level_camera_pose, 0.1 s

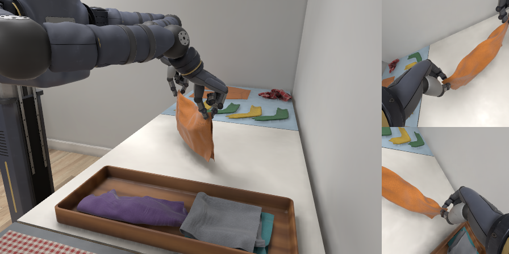R 55 227 724, 1 100 7, 93 -4 37, 0, tips 16 41 122, 16 56 124, 7 45 63, -10 43 56, -22 42 51. L -38 226 964, -4 99 -10, -100 -5 -8, 0, tips 16 -41 123, 17 -55 124, 7 -45 62, -10 -43 56, -22 -41 51. Base. Camera 401, 1 34 94, 100 -4 0
R514557431501600507593496537000t500500500i500500500m500500500r500500500l500500500 L491556491496599490400495492000t500500500i500500500m500500500r500500500l500500500 B500500500

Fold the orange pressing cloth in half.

R515557429500600507590497543000t501511496i502489496 L488557487496599489401495490000t501486495i502512495
